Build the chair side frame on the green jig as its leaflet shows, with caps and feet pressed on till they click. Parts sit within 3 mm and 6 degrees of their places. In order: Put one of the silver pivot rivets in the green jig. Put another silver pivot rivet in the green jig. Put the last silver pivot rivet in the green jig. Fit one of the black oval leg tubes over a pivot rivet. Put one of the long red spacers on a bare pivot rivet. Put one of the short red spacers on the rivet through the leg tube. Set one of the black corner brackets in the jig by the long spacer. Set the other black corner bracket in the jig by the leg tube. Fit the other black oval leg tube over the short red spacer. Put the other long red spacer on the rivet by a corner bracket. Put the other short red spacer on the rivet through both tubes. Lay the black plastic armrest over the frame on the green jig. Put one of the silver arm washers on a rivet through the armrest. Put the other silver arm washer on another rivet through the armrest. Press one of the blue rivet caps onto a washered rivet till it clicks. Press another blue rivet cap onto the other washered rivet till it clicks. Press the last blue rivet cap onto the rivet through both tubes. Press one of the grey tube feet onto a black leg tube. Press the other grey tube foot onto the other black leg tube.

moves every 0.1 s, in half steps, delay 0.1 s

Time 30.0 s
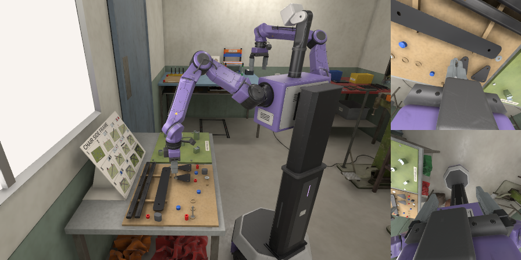C525 R597564615500600500589500546094e681520618 L474657480500600500484500599004e507541530

L439490630
L439490630e519508572
L439490632e517514570
L439492630e516518566
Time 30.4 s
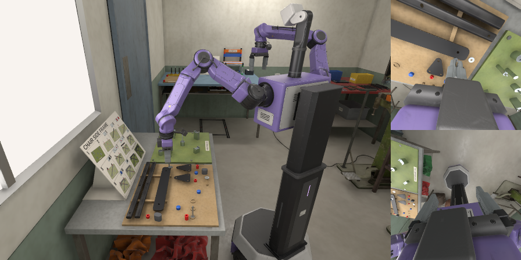C525 R597564614500600500589500546094e681520618 L464656500500600500484500599004e510542541

L439492630e515522558
L438492629e514524553
L440492626e511528547
L443492620e506530542
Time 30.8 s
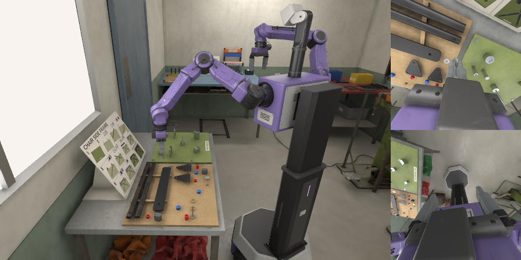C525 R597564615500600500589500546094e681520618 L454654521500600500484500599004e512546550

L451496602e503528532
L462500583e500526524
L473502561e498522516
L480504541
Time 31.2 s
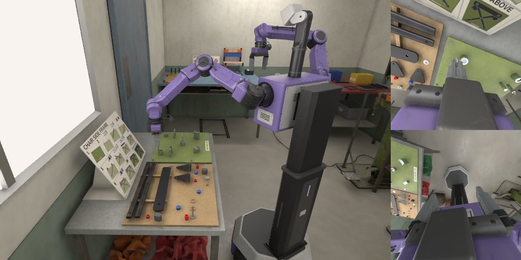C525 R597564615500600500589500546094e681520618 L447654537500600500484500599004e512550555

L487504524
L494504513
hold
hold
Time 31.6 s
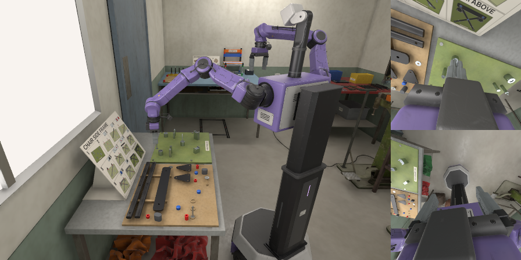C525 R597564615500600500589500546094e681520618 L445655541500600500484500599004e512552556

L500500500
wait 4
L502500500
L506502501
L510502502
L514502502
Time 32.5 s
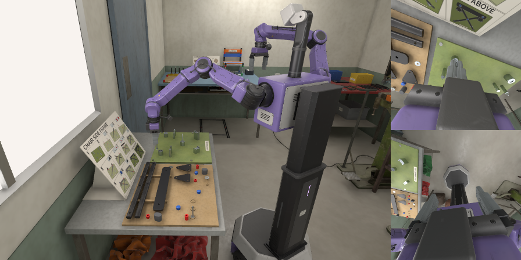C525 R597564614500600500589500546094e681520618 L445655541500600500484500599004e512552556

L514502502
L514504502
L515504504
L515504504
